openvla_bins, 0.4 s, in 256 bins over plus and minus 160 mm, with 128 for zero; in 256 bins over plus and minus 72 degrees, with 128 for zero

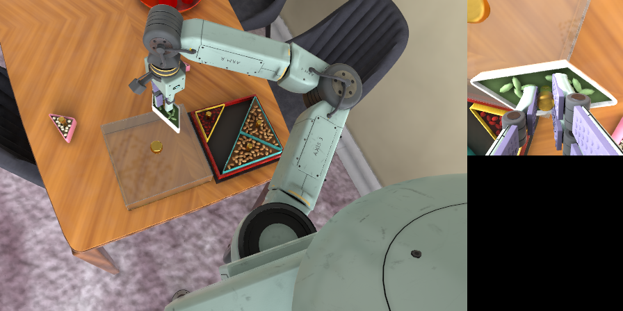R -178 -140 764, -20 37 91, -63 -76 17, 13. Base. Camera 1544, 19 -37 -91

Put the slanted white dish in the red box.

201 167 128 123 138 152 0 128 128 128
